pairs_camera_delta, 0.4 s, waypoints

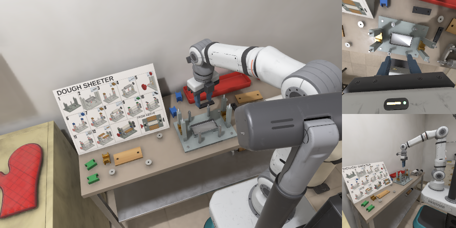R 125 -51 997, 10 65 75, 84 -46 29, 42. Base. Camera 1697, -10 -65 -75

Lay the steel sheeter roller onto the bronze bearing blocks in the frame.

position x=+133 y=-22 z=+3 rotation rx=-2.7 ry=-16.2 rz=-19.6 grip=+24 | base forward=+0 left=+0 turn_left=+0.0
